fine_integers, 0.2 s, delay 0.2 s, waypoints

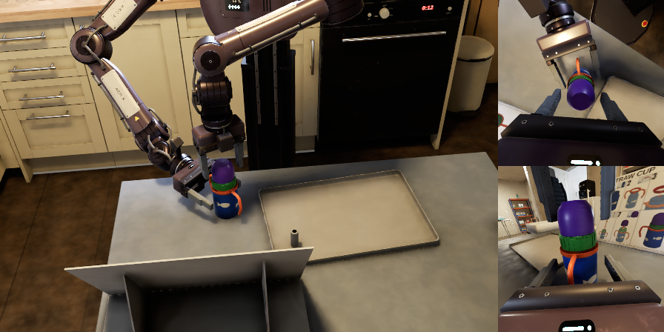R 505 -21 57, 50 86 -9, 87 -50 0, 90. L 508 -13 144, 1 1 -100, -60 80 0, 76. Base. Camera 1483 273 974, -75 -17 -63, -18 98 -5
50451,-2057,5739,-16698,-9608,-15188,8999,50832,-1279,14428,-9871,29739,60,7582,0,0,0

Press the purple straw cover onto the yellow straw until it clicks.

47920,-6403,6142,-16592,-9637,-15273,8999,51702,203,20541,-9787,29814,82,7582,-8,-3,0
